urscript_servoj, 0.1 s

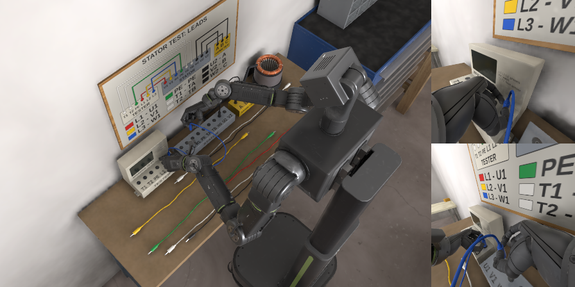R joints 38 6 -42 68 69 -52 9, 541 100 994, -35 63 -70, 87 49 0, 2, tips 16 28 91, 18 48 92, 6 38 53, -8 36 47, -19 35 43. L joints 0 13 -15 96 -25 -48 107, 548 218 912, 63 -35 -69, -49 -87 0, 2, tips 15 -28 91, 16 -47 90, 5 -38 53, -9 -36 47, -18 -35 43. Torso joints 877. Base. Camera -179 704 2383, 37 -38 -85, -72 -70 1
servoj([0.6682, 0.1098, -0.7395, 1.1887, 1.2002, -0.9099, 0.1649]) # right
rq_move(249) # right
set_thumb([0.016, 0.028, 0.091]) # right
set_index([0.018, 0.048, 0.092]) # right
set_middle([0.006, 0.038, 0.053]) # right
set_ring([-0.008, 0.036, 0.047]) # right
set_little([-0.019, 0.035, 0.043]) # right
servoj([0.0051, 0.2275, -0.2583, 1.6841, -0.4331, -0.8433, 1.8626]) # left
rq_move(250) # left
set_thumb([0.015, -0.028, 0.091]) # left
set_index([0.016, -0.047, 0.090]) # left
set_middle([0.005, -0.038, 0.053]) # left
set_ring([-0.009, -0.036, 0.047]) # left
set_little([-0.018, -0.035, 0.043]) # left
set_torso([0.877])
set_base([0.000, 0.000, 0.0000])

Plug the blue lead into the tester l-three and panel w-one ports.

servoj([0.6730, 0.1067, -0.7382, 1.1783, 1.2042, -0.9112, 0.1599]) # right
rq_move(255) # right
set_thumb([0.017, 0.042, 0.083]) # right
set_index([0.018, 0.037, 0.085]) # right
set_ring([-0.009, 0.036, 0.046]) # right
set_little([-0.018, 0.035, 0.043]) # right
servoj([0.0113, 0.2155, -0.2613, 1.6469, -0.4478, -0.8243, 1.8726]) # left
rq_move(255) # left
set_thumb([0.019, -0.052, 0.074]) # left
set_index([0.021, -0.026, 0.075]) # left
set_middle([0.005, -0.037, 0.053]) # left
set_little([-0.018, -0.034, 0.043]) # left
set_base([0.000, 0.000, -0.0001])
